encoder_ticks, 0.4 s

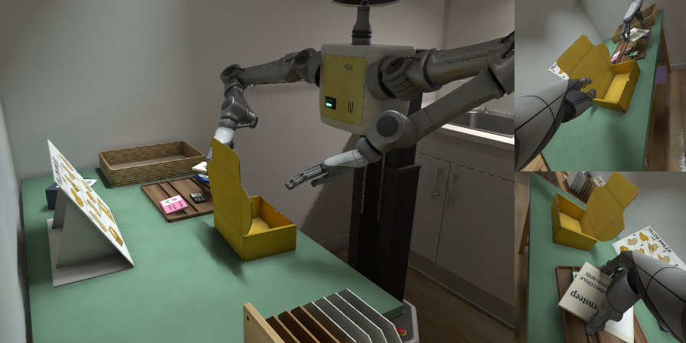R joints 39 75 -73 139 20 -44 49, 484 -198 908, 14 0 -99, 69 71 9, 101, tips 9 -7 134, 25 111 135, 6 110 135, -11 111 132. L joints 45 110 -83 143 42 -11 32, 422 345 977, 8 -6 -99, -70 70 -10, 40, tips 30 -104 101, 29 -155 105, 5 -166 110, -19 -156 105. Torso joints 754. Base. Camera 1070 1127 1396, -46 -83 -33, -88 48 0
2492,2896,1213,3626,2272,1544,2600,101,9,-7,134,25,111,135,6,110,135,-11,111,132,2560,3296,1103,3679,2528,1917,2409,40,30,-104,101,29,-155,105,5,-166,110,-19,-156,105,754,0,0,2048

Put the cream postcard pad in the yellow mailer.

2463,2812,1211,3677,2162,1364,2736,87,8,14,137,25,98,138,6,103,136,-11,108,132,2560,3295,1103,3679,2528,1917,2409,40,30,-104,101,29,-155,105,5,-166,111,-19,-156,105,754,0,0,2048
